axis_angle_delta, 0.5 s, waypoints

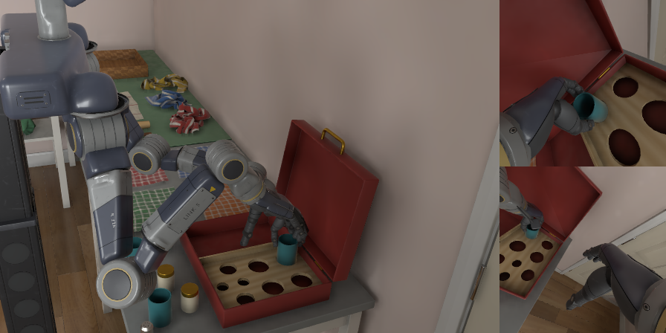R 404 -373 305, 0 0 -100, 100 0 0, 96, tips 15 -12 123, 21 106 124, 4 106 125, -13 107 122, -28 104 102. L 581 -152 91, 0 0 -100, -98 20 0, 51, tips 15 -14 125, 23 -81 125, 6 -79 125, -10 -43 56, -22 -42 51. Base. Camera -20 -1173 952, 37 80 -47, 92 -39 5

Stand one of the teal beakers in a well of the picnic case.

right position: 0.0 0.0 0.0
left position: 0.0 0.0 -1.6; rotation: -0.71 -0.71 0.02 0.1; gripper: 3.6; thumb: 0.0 -1.2 -0.1; index: -0.1 0.5 0.0; middle: 0.0 0.7 -0.1; ring: 0.0 0.0 0.0; little: 0.1 0.1 0.1
base: 0.0 0.0 0.0
